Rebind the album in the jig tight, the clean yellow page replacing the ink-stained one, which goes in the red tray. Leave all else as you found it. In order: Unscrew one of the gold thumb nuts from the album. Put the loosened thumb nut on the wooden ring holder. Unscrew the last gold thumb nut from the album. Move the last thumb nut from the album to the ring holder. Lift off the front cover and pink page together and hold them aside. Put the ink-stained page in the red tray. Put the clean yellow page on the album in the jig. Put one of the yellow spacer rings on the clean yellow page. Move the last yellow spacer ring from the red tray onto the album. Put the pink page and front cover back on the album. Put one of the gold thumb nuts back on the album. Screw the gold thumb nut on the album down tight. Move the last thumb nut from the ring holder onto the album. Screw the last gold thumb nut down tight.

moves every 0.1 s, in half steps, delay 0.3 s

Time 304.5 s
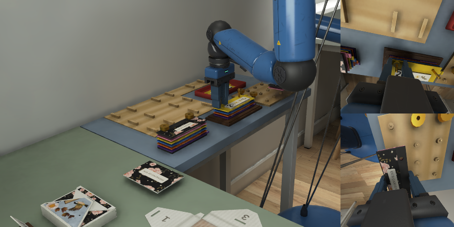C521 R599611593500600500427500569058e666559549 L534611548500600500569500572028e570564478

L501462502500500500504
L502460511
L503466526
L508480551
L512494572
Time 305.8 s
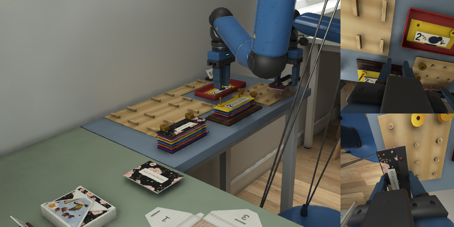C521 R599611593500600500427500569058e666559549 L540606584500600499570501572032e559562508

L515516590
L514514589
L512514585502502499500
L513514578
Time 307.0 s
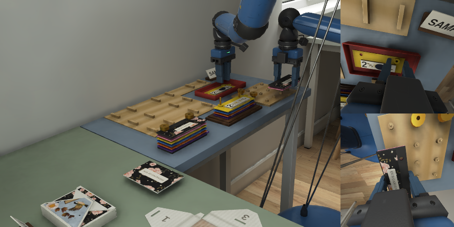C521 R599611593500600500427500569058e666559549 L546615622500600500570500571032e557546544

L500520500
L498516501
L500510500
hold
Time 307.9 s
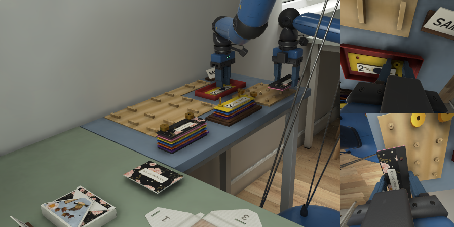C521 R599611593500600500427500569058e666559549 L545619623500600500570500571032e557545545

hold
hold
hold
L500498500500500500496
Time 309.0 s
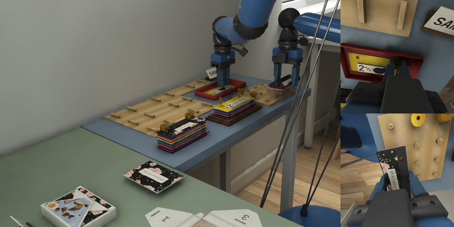C521 R599611593500600500427500569058e666559549 L545618622500600500570500571017e557546544

L507474448
L508474426
L509476412500498500500
L510476406
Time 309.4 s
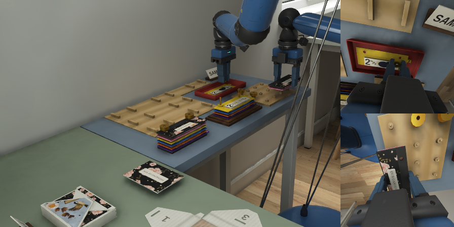C521 R599611593500600500427500569058e666559549 L546612616500600500570500571017e558551537

L512476405
L512474405
L510474406497498499500
L510478406
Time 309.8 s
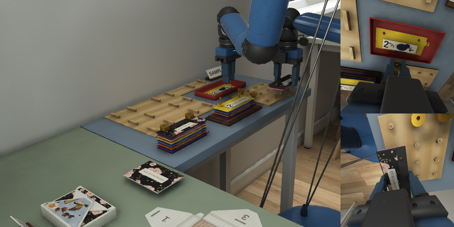C521 R599611593500600500427500569058e666559549 L548606596500600501570499572017e560560517

L510488409
L509496416
L507500440
L505500465
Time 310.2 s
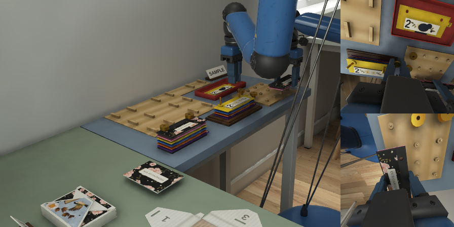C521 R599611593500600500427500569058e666559549 L551602575500600500569500572017e563564499

L501500486
L500500496
L500500500
hold
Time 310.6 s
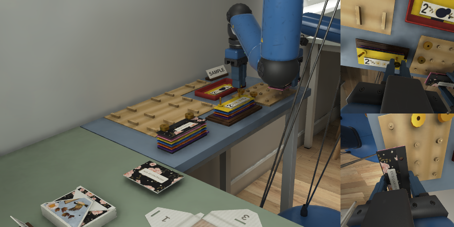C521 R599611593500600500427500569058e666559549 L552602566500600500569500572017e564565491

L500502500
L500504500
L500508500
L500512500
L502510499
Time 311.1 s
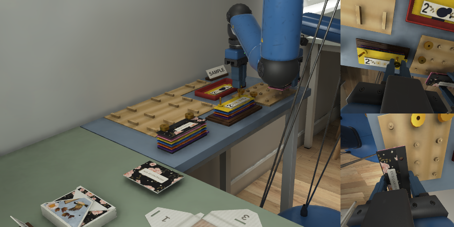C521 R599611593500600500427500569058e666559549 L552602566500600500569500572017e564565490

L502506499
hold
hold
hold
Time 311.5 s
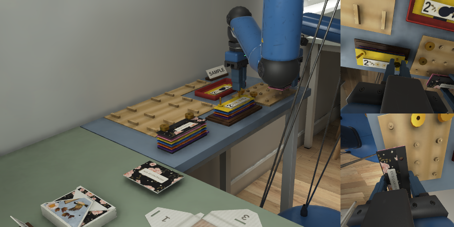C521 R599611593500600500427500569058e666559549 L552604566500600500569500572017e564565490

L499510498
L499522498
L500524500
L500522500
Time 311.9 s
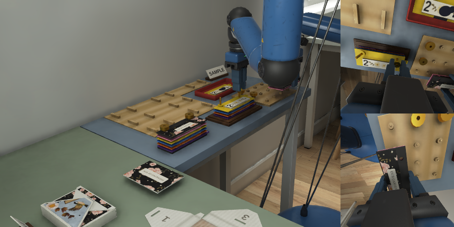C521 R599611593500600500427500569058e666559549 L552605566500600500569500572017e564565490

L498520501
L498512501500498500511
hold
hold
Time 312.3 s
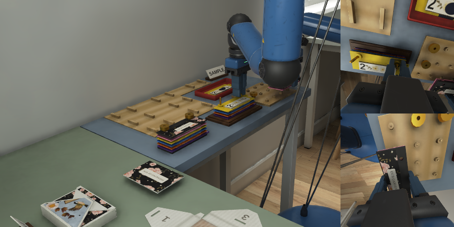C521 R599611593500600500427500569058e666559549 L552610566500600500569500572017e564565489

hold
hold
hold
hold
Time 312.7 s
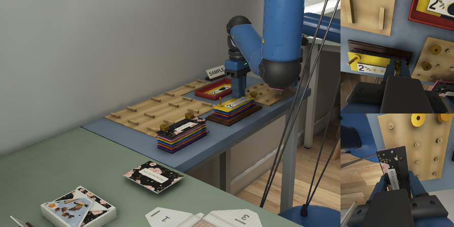C521 R599611593500600500427500569058e666559549 L552611566500600500568500573027e564565488

hold
L502480499
R500498500 L499462498500500500517
R489490497 L493458492
R475482493 L484462479
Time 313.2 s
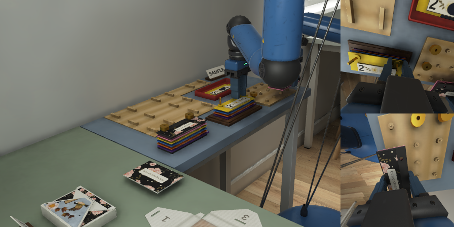C521 R599611593500600500427500569058e666559549 L552609566500600500568500573028e564565489

R454480485 L465478460
R433480476 L450494446
R423478471 L443500434
R421478467 L438500429
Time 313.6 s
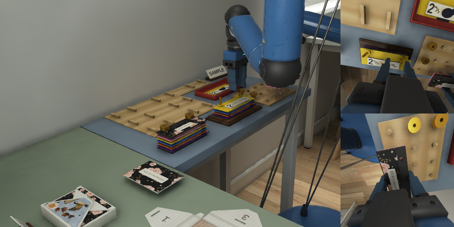C521 R593608591500600500427500569058e663561554 L548601561500600500568500573045e565565487

R423480466 L437500428
R426482464 L437498428
R429488460 L438498429
R431494457 L437500428
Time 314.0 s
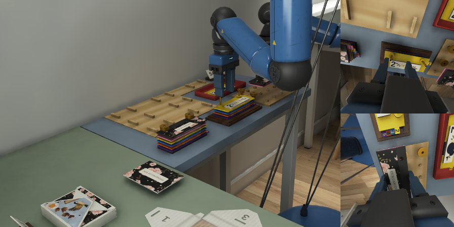C521 R576604584500600501427500569058e651564563 L534601546501600500568499573045e570564478

R435498455 L437502428
R437500451 L437500428
R441500446 L436498429
R446498443 L436500429
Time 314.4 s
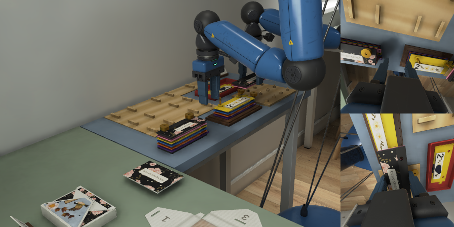C521 R561602575501600500427500569058e637565567 L521601530501600500568499573045e577563477

R454498441498502501500 L436500429
R465500439 L437500428
R483502450 L439500431
R497502463 L446500439
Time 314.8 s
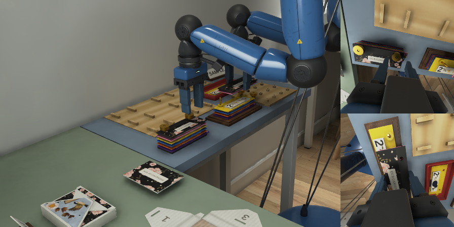C521 R549602562500600500428500569058e626564566 L507601514501600500568499573045e577564484

R501500481 L460498454
L475498473
L489498488
hold
